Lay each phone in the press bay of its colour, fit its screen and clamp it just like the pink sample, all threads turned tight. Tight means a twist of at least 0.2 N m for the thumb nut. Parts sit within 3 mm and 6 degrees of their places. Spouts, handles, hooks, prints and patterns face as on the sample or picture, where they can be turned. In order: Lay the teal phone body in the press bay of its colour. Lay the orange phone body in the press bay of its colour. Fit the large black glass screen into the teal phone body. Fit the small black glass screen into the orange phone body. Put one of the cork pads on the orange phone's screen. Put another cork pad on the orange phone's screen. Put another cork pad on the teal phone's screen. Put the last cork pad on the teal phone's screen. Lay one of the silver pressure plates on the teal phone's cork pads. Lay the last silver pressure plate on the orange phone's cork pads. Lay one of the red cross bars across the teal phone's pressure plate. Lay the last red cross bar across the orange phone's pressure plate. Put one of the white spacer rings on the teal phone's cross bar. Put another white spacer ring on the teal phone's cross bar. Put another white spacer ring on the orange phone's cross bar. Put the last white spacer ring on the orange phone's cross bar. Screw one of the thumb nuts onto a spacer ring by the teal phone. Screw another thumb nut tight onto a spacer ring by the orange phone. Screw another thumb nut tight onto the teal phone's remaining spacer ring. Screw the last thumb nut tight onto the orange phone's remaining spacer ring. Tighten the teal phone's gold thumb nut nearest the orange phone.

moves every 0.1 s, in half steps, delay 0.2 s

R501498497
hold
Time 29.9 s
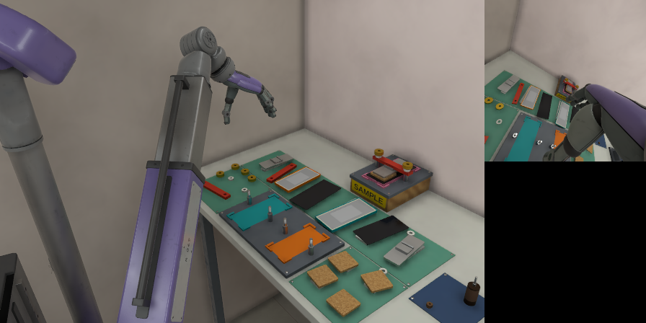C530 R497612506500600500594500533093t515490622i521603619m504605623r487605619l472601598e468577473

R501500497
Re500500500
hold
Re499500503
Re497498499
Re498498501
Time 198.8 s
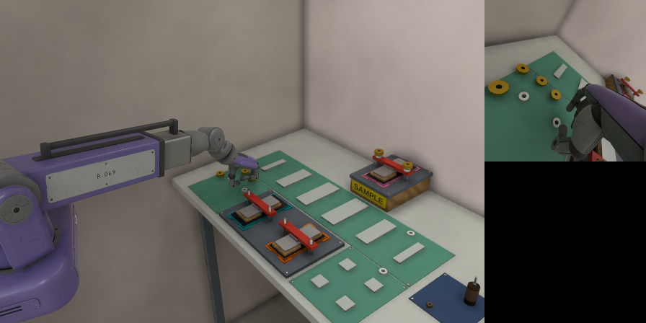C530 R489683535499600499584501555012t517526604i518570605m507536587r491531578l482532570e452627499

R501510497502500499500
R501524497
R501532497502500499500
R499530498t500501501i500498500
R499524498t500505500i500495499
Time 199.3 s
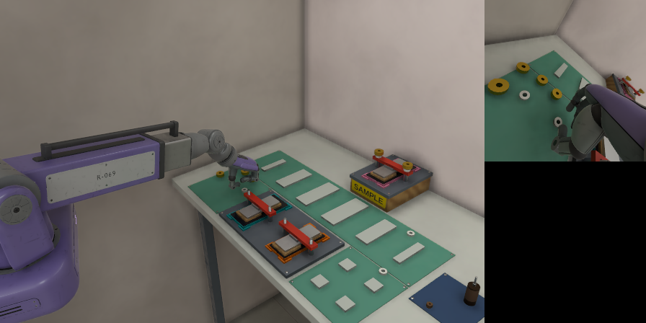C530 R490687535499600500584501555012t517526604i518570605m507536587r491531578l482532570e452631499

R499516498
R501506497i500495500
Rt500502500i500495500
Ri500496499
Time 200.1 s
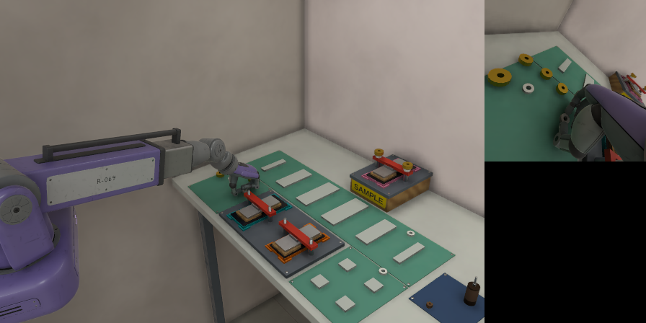C530 R490692535500600500584500555002t518531604i519561604m507536587r491531578l482532570e452634499

Rt501504499i501496499m500498496r500499496
Rt500503499i501495498m500498496r500499496l502499496
Rm500498496r500499496l501499496
Rm500499496r500499496l501499496
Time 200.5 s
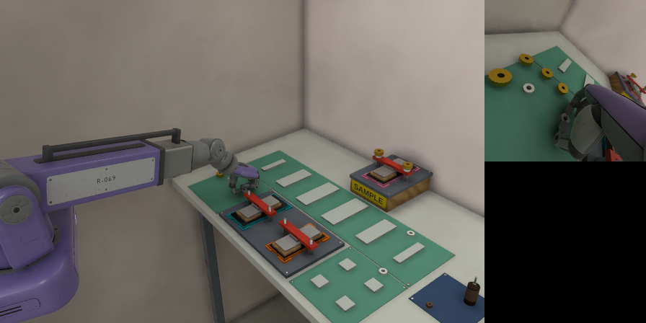C530 R490692535500600500584500555000t518532604i518561604m507534583r492530575l483531567e452634499

R501496497m500499496r500499496l501500497
R501490497m500499496r500499496l501500498
R502476492i500497499m500499496r500499496l500501498
R503458483t500504498i501496498m500500497r500500496
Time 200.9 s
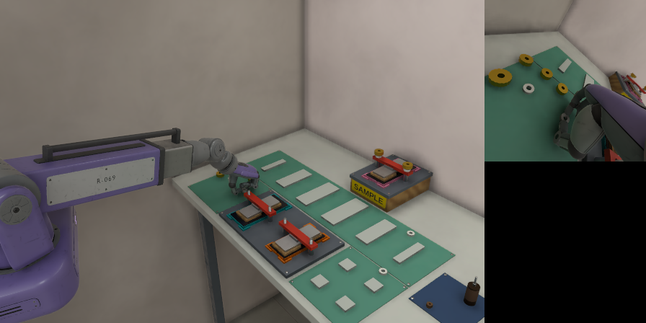C530 R490691535500600500584500555000t518533604i519560604m507533578r492529571l483530562e452634499

R507442460
R511430433i501495498m500501498l501500500
R514430419
R512442425t499503498r500500497
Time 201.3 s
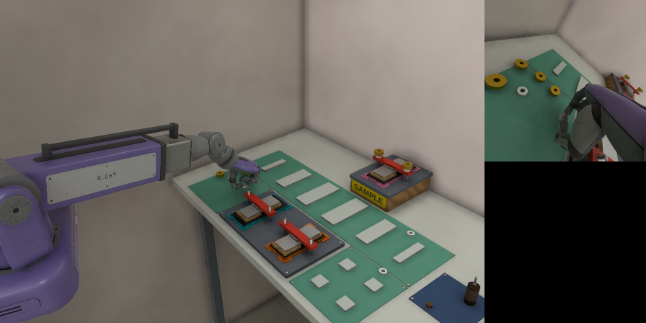C530 R491682530500600500584500555000t518534604i519560604m507532574r492529567l483531559e453625492

R510464443
R506484462
R503498476
R503502486
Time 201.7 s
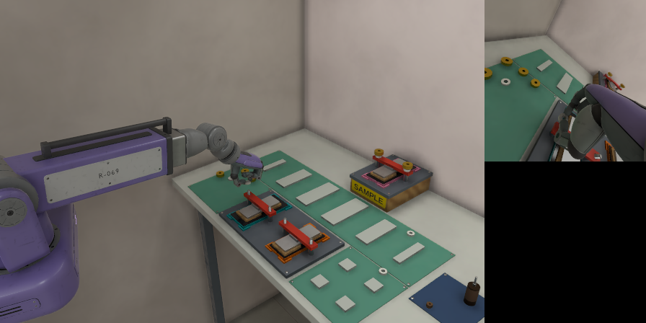C530 R493672517500600501584500555000t518535604i519560605m507533573r492529566l483531559e453618482

R502500492
hold
hold
hold
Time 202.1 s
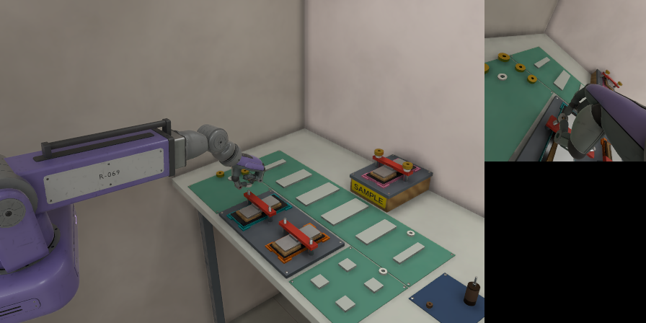C530 R494672514500600500584500555000t518535604i519560605m507533573r492529566l483531559e453618479

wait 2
R501506497519500511500
R501510494535500517500
R503514493530500513500
R501516497
R499520498
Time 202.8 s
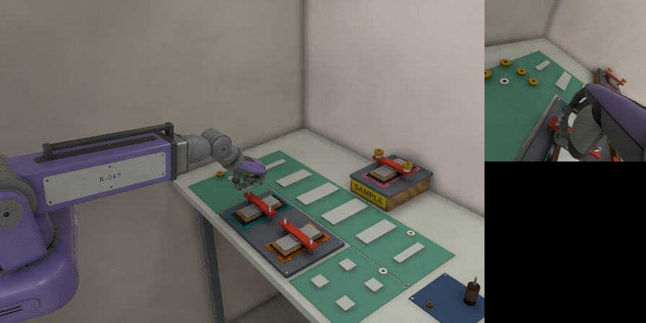C530 R493673514493599512584499555000t518535604i519560605m507533573r492529566l483531559e456620475

R499518498
R501516497
R501514497t500502498i501496498r500501499
R499508498t500501499i500499499r500500499l500500501
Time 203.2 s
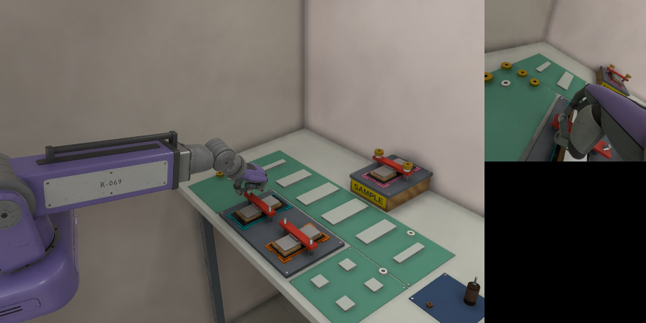C530 R494678514491598518584498555000t518535604i519560605m507533573r492529566l483531559e457625473

R499502498t500499500i500501500r500499500l500500499
Rr500499500l501500500
Rt500498500i500501500l501500500
Rt500498500i500503500m500500502r500501501l500500502
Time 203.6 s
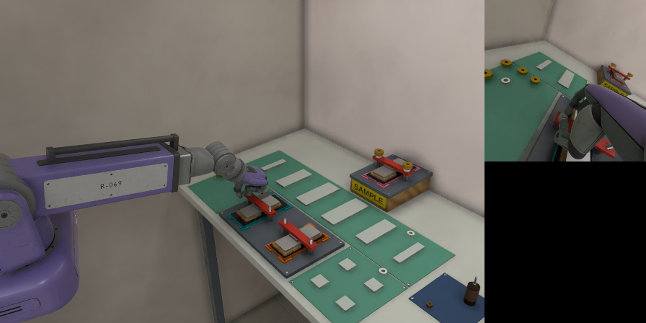C530 R493680514491598517584498555000t518535604i519560605m507533573r493529566l483531558e457626473

Rt500495500i499505501m500501507r499500503l499501505
Rt499493501i498507501m499502510r499502506l499500505
Rt499495500m499503508r499502506l500501508
Rm500502506r500502506l500501507
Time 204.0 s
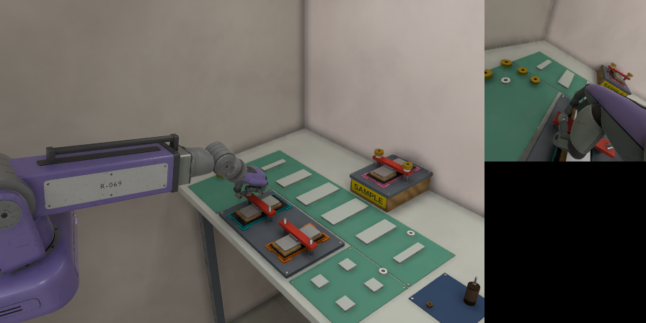C530 R493680514491598517584498555002t518531604i519564605m507533576r492529568l483531560e457626473

Rr500501503l500501506
Rr500501503l500501502
Rm500501502l500501502
hold
